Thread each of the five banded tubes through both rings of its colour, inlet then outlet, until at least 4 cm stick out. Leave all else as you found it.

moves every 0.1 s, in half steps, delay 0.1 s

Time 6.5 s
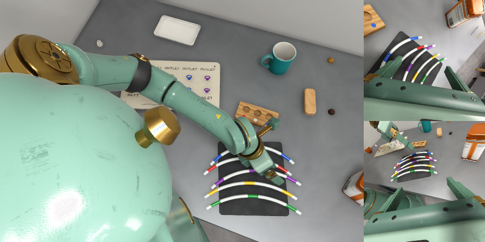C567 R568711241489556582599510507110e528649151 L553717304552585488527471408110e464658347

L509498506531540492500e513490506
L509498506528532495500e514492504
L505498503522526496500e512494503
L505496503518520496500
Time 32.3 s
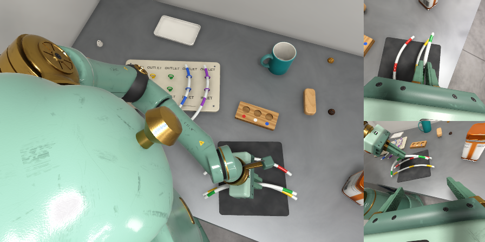C567 R568711241489556582599510507110e528648151 L541717292555583495491500400008e461662342

L410500567501476496500
L410502567501476496500
L410502567503476497500
L410502567502476499500
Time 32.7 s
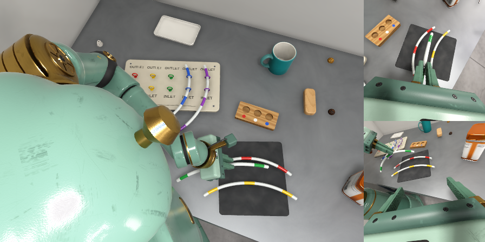C567 R568711241489556582599510507110e528648151 L522716306557582505509500400008e441660351

L409500569501476498500
L407500568501476496500
L408502566501476496500
L410502565501476496500
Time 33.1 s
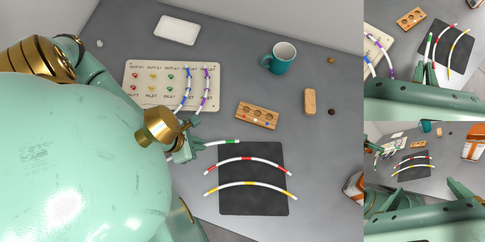C567 R568711241489556582599510507110e528648151 L502716320557581516526500403008e423652358

L410500567503476497500
L408500566503476497500
L408500564501476496500
L408500566501478498500
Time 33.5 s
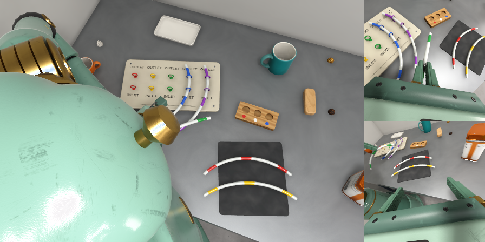C567 R568711241489556582599510507110e528648151 L483716334555579526543500410008e409639363

L410504567501480498500
L416512560502482499500
L437522543502480499500
L465532524500474500500
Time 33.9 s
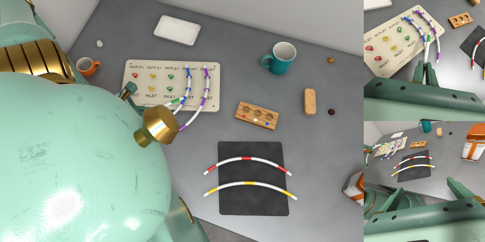C567 R568711241489556582599510507110e528648151 L464718348552578535556500417008e402626368

L492546506500470500500
L510554494499470502500
L514558493499478502500
L511556497500486500500
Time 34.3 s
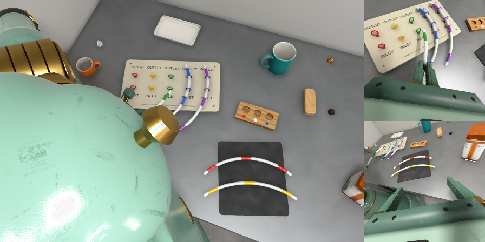C567 R568711241489556582599510507110e528648151 L463728349544578544572500430008e401634362

L507544498500492500500
L503528497
L501512498
L500504500500500500500
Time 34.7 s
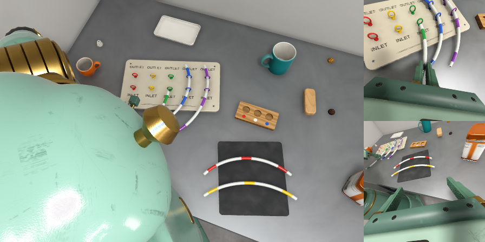C567 R568711241489556582599510507110e528648151 L465736349541578547575500434008e403643356

L500500500
hold
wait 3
L505498505
L509498513500498500500
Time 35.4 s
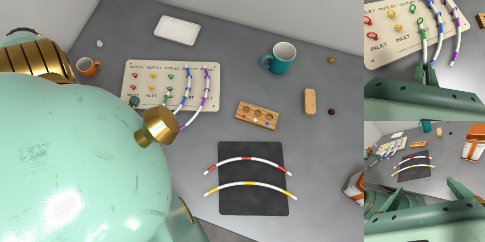C567 R568711241489556582599510507110e528648151 L465737349541578547575500434008e403643356

L512498518500494500500
L512498518500490500500
L515498521499488502500
L517498523499486502500
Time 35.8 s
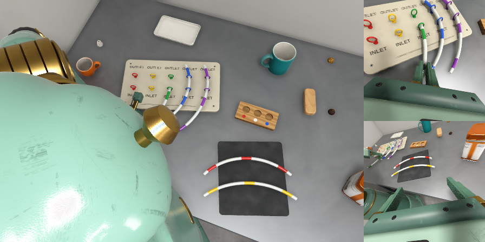C567 R568711241489556582599510507110e528648151 L467736352539578549578500438008e404643356

L518498526500484500500
L517498527500482500500
L517498529498482499500
L515498529498484499500
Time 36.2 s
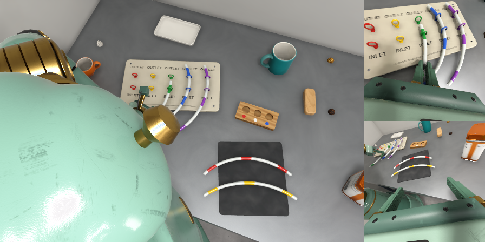C567 R568711241489556582599510507110e528648151 L471736358532579553585500448008e406645356

L514498526500486500500
L512498526499486502500
L514498533498482501500
L516496540498480499500
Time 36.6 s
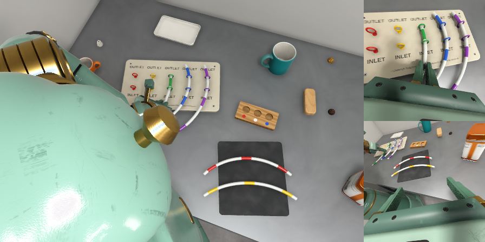C567 R568711241489556582599510507110e528648151 L474736364526579555591500458008e408647356

L514496541498478501500
L512498539498480501500
L509498529498484501500
L505498520498490499500
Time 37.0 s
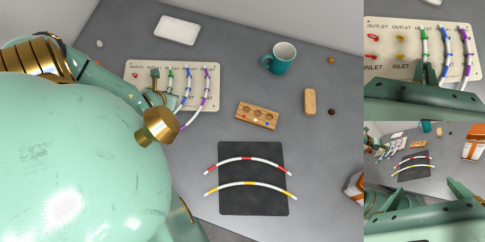C567 R568711241489556582599510507110e528648151 L477735373517580557596500472008e412648357

L501498511500494500500
hold
hold
L500498500500500500522
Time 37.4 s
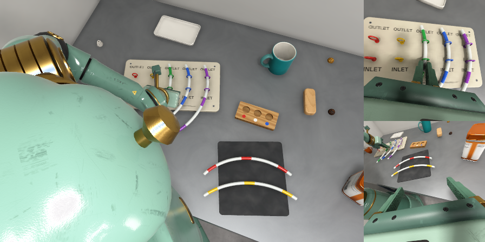C567 R568711241489556582599510507110e528648151 L478735375514581557597500476008e413649357

hold
hold
L500500500
L501496498
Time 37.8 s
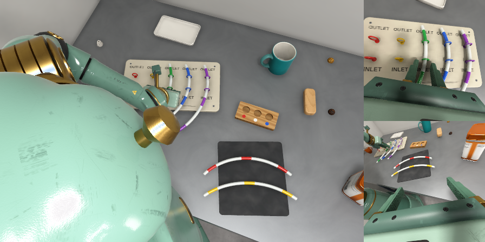C567 R568711241489556582599510507110e528648151 L478735375514581557597500476030e413649357

L500476494
L499452489500502500500
L511440474500512500500
L527440460500522500500
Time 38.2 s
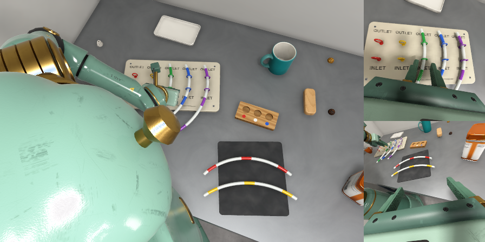C567 R568711241489556582599510507110e528648151 L478728373516581557597500474030e411646358

L540462451499528502500
L549484449499534502500
L553496448499536502500
L551500447499536502500
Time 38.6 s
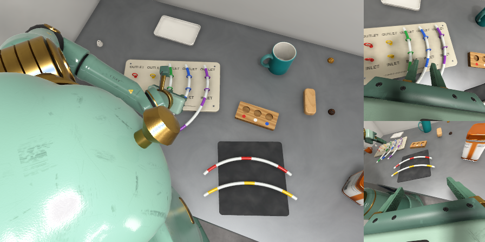C567 R568711241489556582599510507110e528648151 L487721362527581552588501453030e412645360

L551500447498538499500
L549500447498538499500
L549500447498536501500
L549500447499536502500
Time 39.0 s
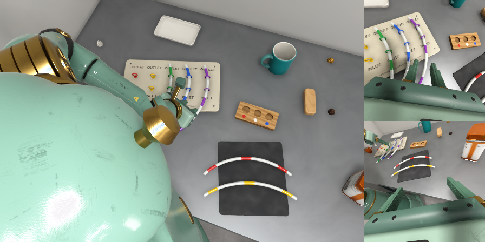C567 R568711241489556582599510507110e528648151 L498722351539582542572501431030e417648359

L549500447499536502500
L549500447498536501500
L549498447498538501500
L549498447498538499500
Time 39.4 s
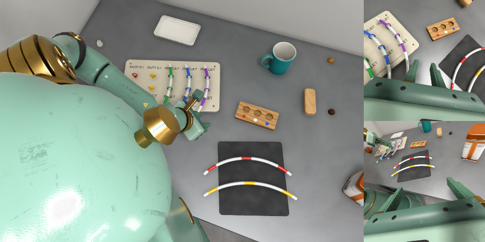C567 R568711241489556582599510507110e528648151 L509722339548583530551501414030e424651359

L549500449498536499500
L547500446498536501500
L547498446499536502500
L547498446499536502500
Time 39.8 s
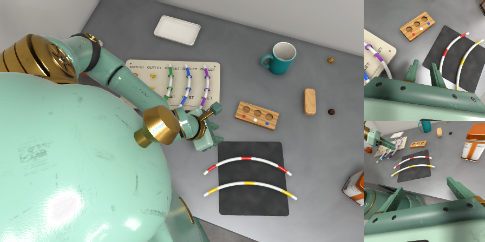C567 R568711241489556582599510507110e528648151 L519722328554583515525501403030e432653359

L547498446498536501500
L548500445498536501500
L554504436498534501500
L563508428499532502500
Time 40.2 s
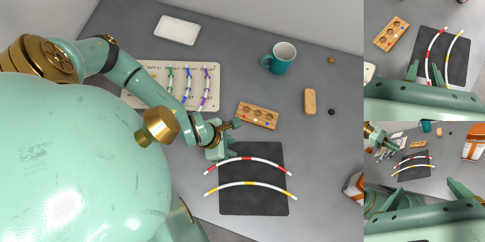C567 R568711241489556582599510507110e528648151 L530722316555584500499501400030e443654358

L565514426499522502500
L562520432498510499500
L551520441
L541514455500500500500
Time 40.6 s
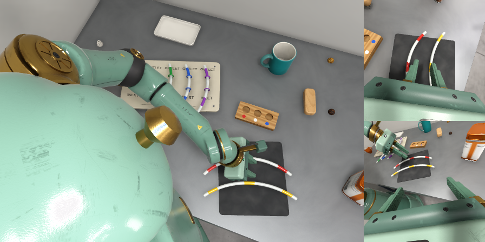C567 R568711241489556582599510507110e528648151 L543726301554584492485500401030e459657350

L529510468
L518506480
L509502490
hold
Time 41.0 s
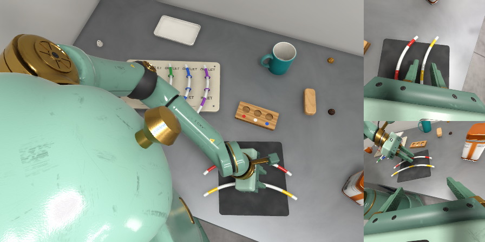C567 R568711241489556582599510507110e528648151 L549728295554584492486500401030e466660343

hold
hold
hold
L499520502
L499540502500502500500
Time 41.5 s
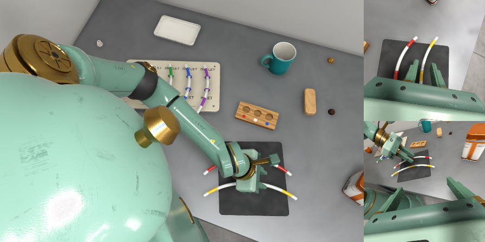C567 R568711241489556582599510507110e528648151 L549728295554584492486500401030e467660342

L498546499
L498542499
L498534499
L498522499
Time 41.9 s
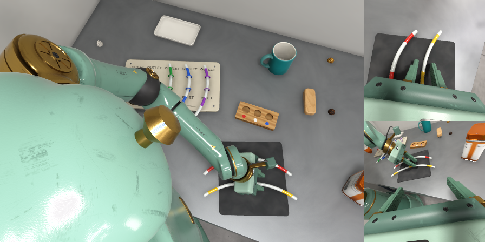C567 R568711241489556582599510507110e528648151 L549738295554584492485500401030e468661339

L499510498
hold
hold
L499498502500500500470
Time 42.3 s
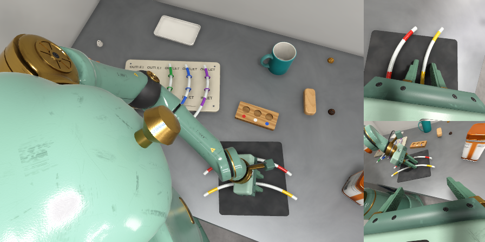C567 R568711241489556582599510507110e528648151 L549740295554584492485500401030e468662337

hold
hold
hold
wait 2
L500474500
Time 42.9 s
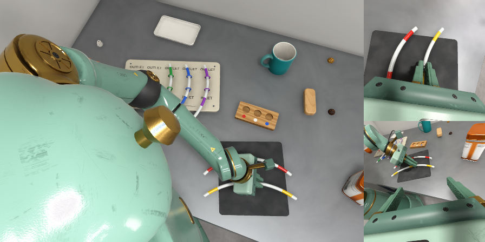C567 R568711241489556582599510507110e528648151 L549740295554584492485500401008e468662338

L500446500
L496420501
L488406507500496500500
L465414522501490498500
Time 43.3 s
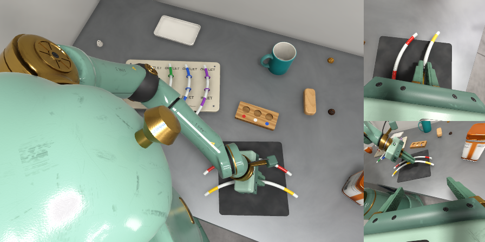C567 R568711241489556582599510507110e528648151 L549730295554584492485500401008e467660342

L439434535501486498500
L417464546501484498500
L407486552501480498500e406496533
L405498553501478496500
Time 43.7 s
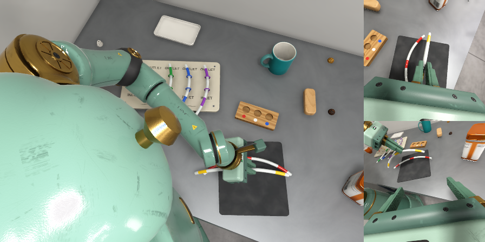C567 R568711241489556582599510507110e528648151 L537716301555583497494500400008e455657352

L403502553501480496500
L403502555501480496500
L403502555501478498500
L403502555501478498500
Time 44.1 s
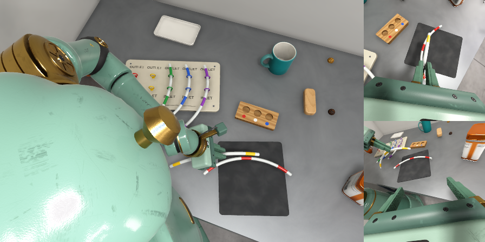C567 R568711241489556582599510507110e528648151 L517715313557582505509500400008e434654358

L403502555502480499500
L401502552503480497500
L401500552501480496500
L403500553501480496500
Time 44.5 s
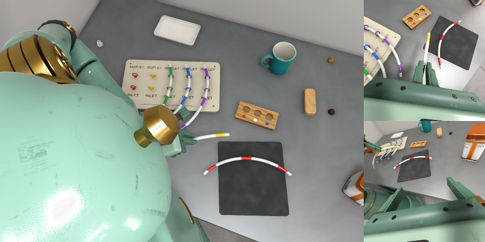C567 R568711241489556582599510507110e528648151 L496715324557581515524501403008e417644363

L405500553501480498500
L403500553501480498500
L403500553501480498500
L403500553501480496500
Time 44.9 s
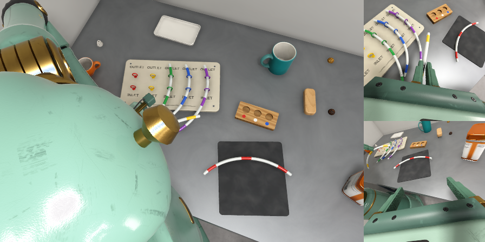C567 R568711241489556582599510507110e528648151 L475715336556580523539500408008e405630367

L404502551501480496500
L404506551502484499500
L408512548502486499500
L436524530500480500500
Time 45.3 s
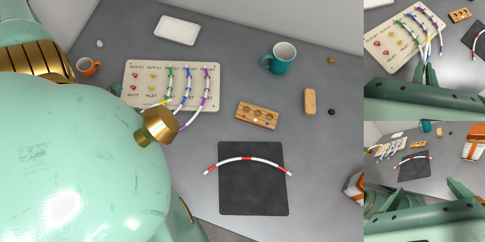C567 R568711241489556582599510507110e528648151 L454716347554578531551500414008e401618370

L468534512500472500500
L496546499500468500500
L512556493499470502500
L517558492499478502500
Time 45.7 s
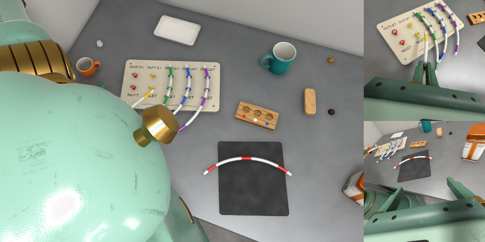C567 R568711241489556582599510507110e528648151 L445723351548578541566499425008e399623367

L512556495500488500500
L507542498500494500500
L502526499500496500500
L500512500
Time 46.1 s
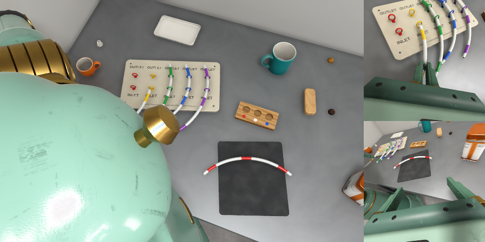C567 R568711241489556582599510507110e528648151 L448735350542578546574500432008e399635360

L500504500
hold
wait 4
L505500505
L511500513
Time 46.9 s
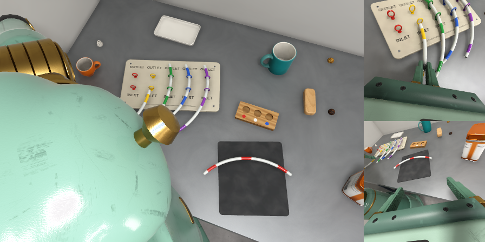C567 R568711241489556582599510507110e528648151 L448736350542578546574500433008e399636359

L514498518500496500500
L514498518500490500500
L514500518500486500500
L517498523500484500500e513506506
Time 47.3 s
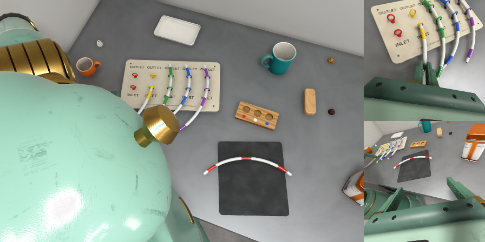C567 R568711241489556582599510507110e528648151 L451736353540578548577500436008e400636360

L519498528499484502500
L519498528499484502500
L517498527500484500500
L514498526500484500500
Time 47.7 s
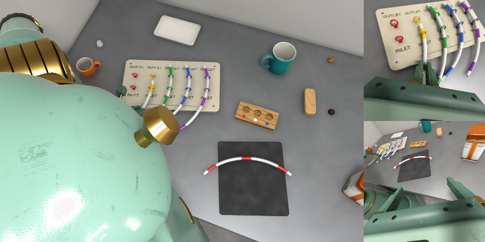C567 R568711241489556582599510507110e528648151 L455736359534578552584500445008e403637361

L514498526500484500500
L514498526498484501500
L514498533498482501500
L514496539498478501500
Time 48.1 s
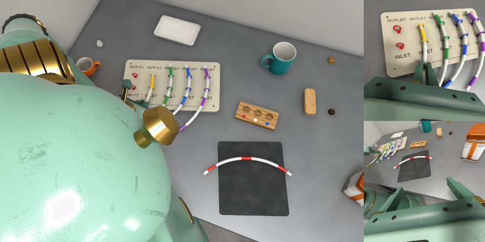C567 R568711241489556582599510507110e528648151 L458736364527579555590500455008e404638362

L514496541498478501500
L511496538498480501500
L509498529498484499500
L506498518498490499500
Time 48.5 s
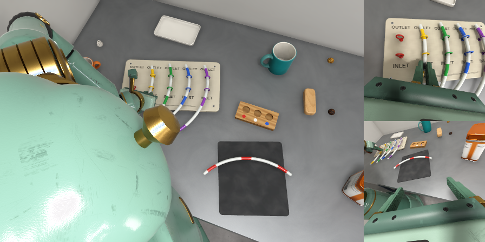C567 R568711241489556582599510507110e528648151 L461735373518580557595500470008e407638363

L504498509498494499500
hold
hold
hold
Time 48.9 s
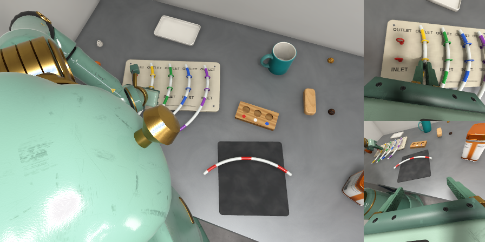C567 R568711241489556582599510507110e528648151 L462735376515581557597500475008e408638363

L500500500500500500522
hold
hold
hold
L499486498
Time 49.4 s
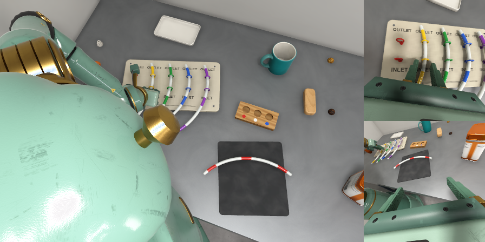C567 R568711241489556582599510507110e528648151 L462735376515581557597500475030e408638363

L496462493
L507444483500506500500
L525438469499518502500
L541450461499526502500
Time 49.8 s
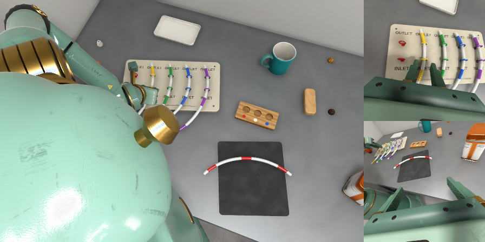C567 R568711241489556582599510507110e528648151 L462728374516581557596500473030e406634365

L554474461499532502500
L562492461500536500500
L562500463500538500500
L562500463499538502500
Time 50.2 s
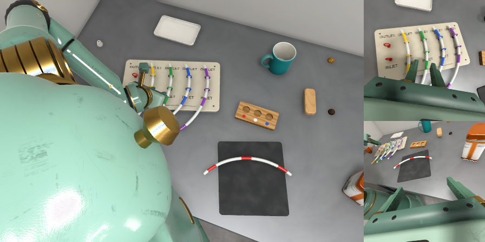C567 R568711241489556582599510507110e528649151 L473722365527581551588501452030e408634367

L562500461499536502500
L560498460499536502500
L558500460498536501500
L560500460498536499500
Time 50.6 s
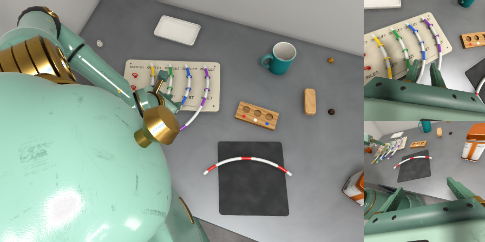C567 R568711241489556582599510507110e528648151 L486722357539582542571502430030e413638366

L560500460498538499500
L558498460498538501500
L559498458498536501500
L558500460499536502500
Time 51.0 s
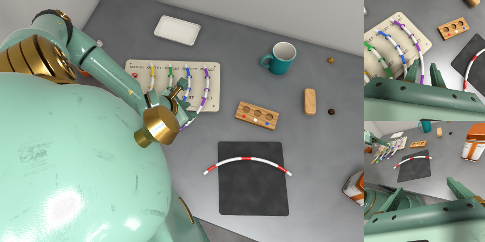C567 R568711241489556582599510507110e528648151 L499722348549582529549501413030e419641366

L558500460499536502500
L558498460498536501500
L556498459498536501500
L557498457498538501500
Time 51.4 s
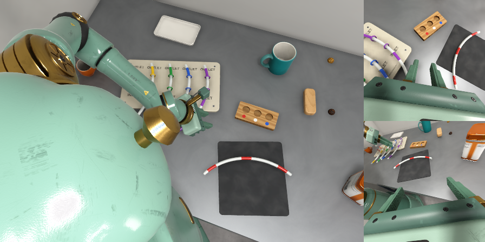C567 R568711241489556582599510507110e528648151 L511722340554583515525501403030e428644367

L557500457499538502500
L564502455499536502500
L572506449498534501500
L579512446498526501500
